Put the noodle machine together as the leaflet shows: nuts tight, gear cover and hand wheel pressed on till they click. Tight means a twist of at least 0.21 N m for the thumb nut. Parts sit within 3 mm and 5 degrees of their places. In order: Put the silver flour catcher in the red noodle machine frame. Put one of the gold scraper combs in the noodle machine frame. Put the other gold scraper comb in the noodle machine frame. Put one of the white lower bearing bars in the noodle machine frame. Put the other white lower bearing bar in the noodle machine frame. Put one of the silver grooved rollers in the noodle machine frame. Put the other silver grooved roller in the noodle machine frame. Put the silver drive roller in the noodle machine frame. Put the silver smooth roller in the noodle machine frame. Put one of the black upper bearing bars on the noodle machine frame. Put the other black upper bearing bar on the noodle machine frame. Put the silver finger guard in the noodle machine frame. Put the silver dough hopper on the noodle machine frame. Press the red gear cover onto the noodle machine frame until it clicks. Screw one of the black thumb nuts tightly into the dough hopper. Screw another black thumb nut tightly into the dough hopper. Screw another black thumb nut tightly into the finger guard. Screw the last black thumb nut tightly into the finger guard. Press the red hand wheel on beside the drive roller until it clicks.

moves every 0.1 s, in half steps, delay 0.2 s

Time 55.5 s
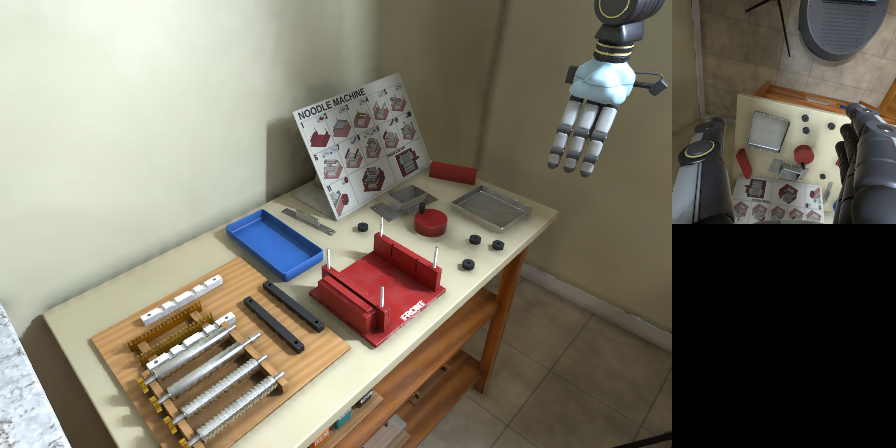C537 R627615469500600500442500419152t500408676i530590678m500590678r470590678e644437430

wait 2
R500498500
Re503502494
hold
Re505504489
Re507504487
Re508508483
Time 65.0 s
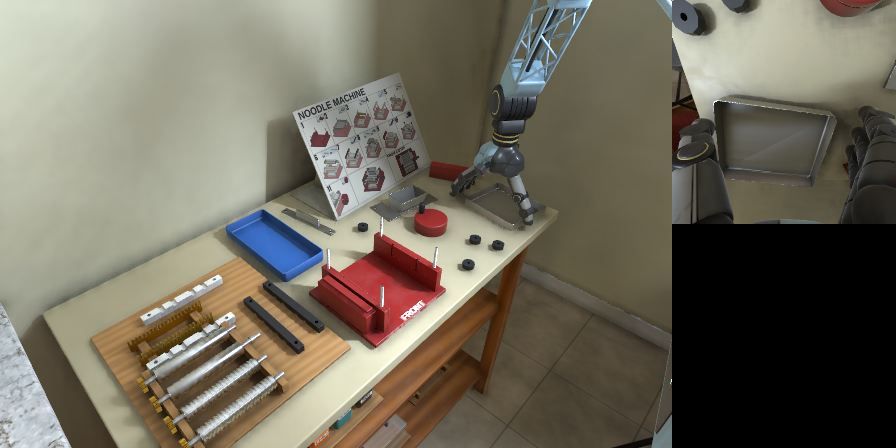C537 R600676505501600500435501576152t500396669i530602671m500602671r470602671e604508444

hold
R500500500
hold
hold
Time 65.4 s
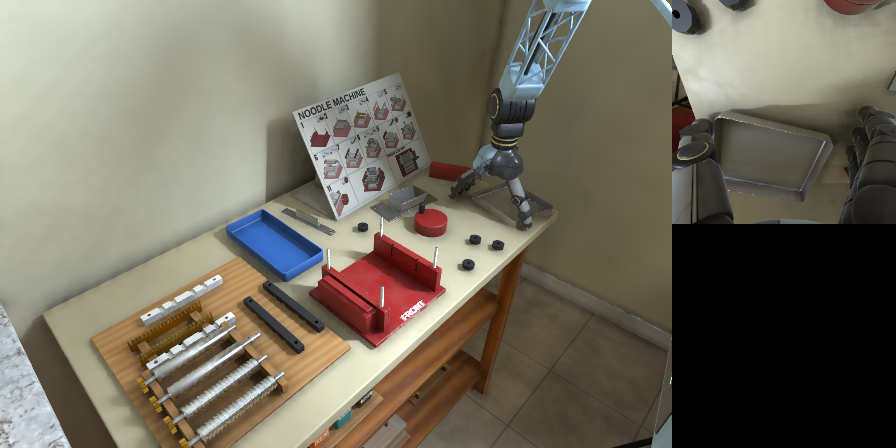C537 R600676505501600500435500576152t500396669i530602671m500602671r470602671e604508444

R500496500
R498488500
R498474500
R500462500
R500456500
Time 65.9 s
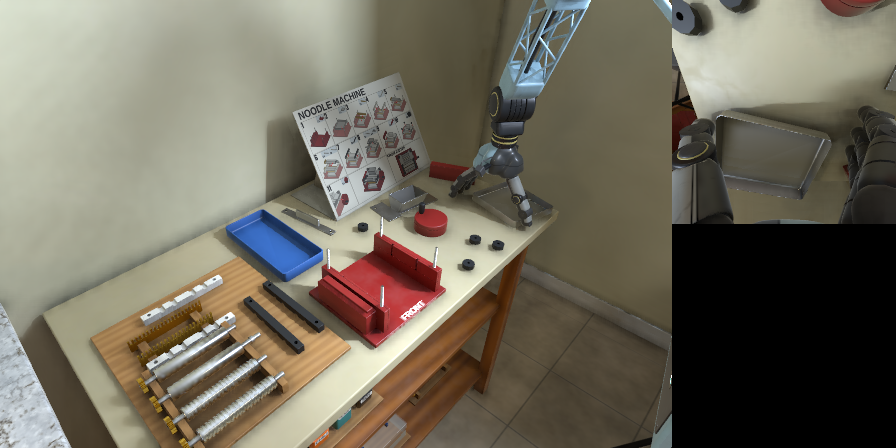C537 R600674505501600500435500576152t500396669i530602671m500602671r470602671e604506443

R500460500
R500472500
R502486498
hold
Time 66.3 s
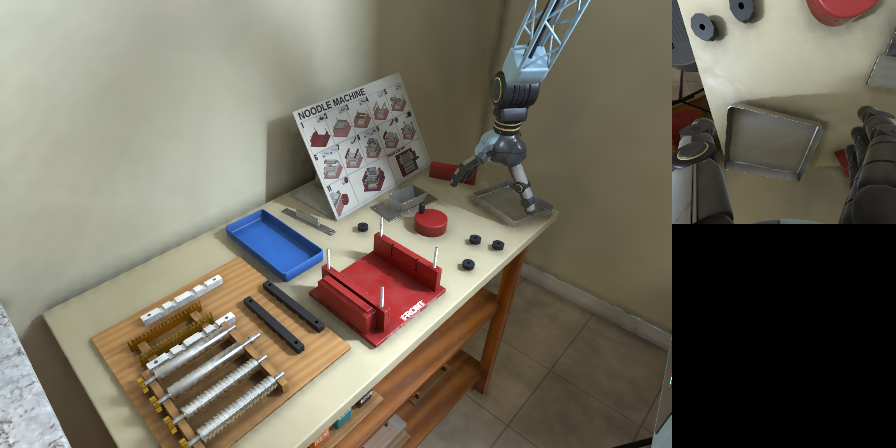C537 R600666505501600500435500576152t500396669i530602671m500602671r470602671e605501440

hold
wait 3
R500496500
R502492502
R515490506500506500500
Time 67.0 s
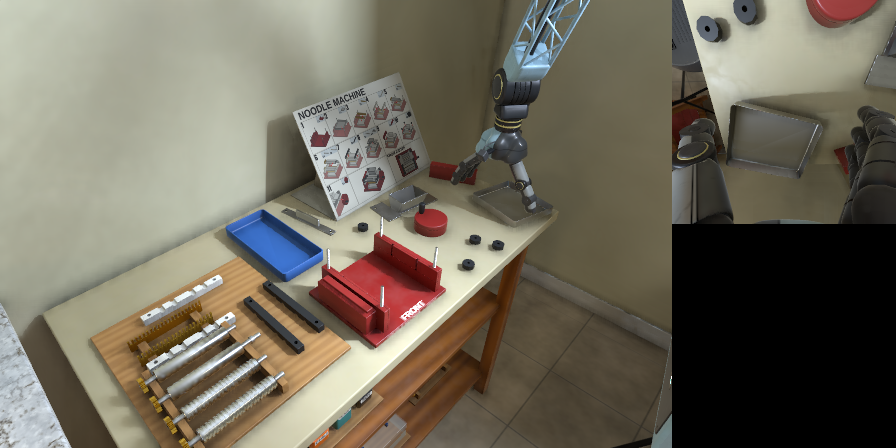C537 R600665505501600500435500576152t500396669i530602671m500602671r470602671e605500439

R529490511500512500500
R548496519500518500500
R561502526500520500500
R557508524500520500500
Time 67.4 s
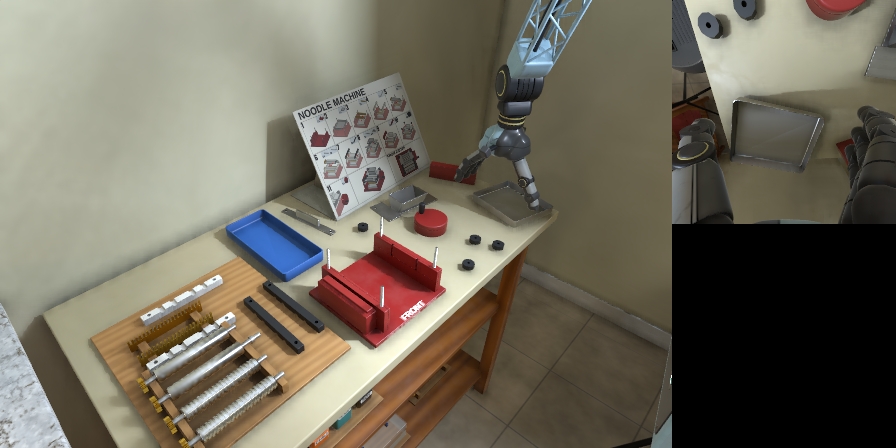C537 R604663507501600500439500579152t500396669i530602671m500602671r470602671e608499440

R544510519500516500500
R523508510500510500500
R511504505
hold
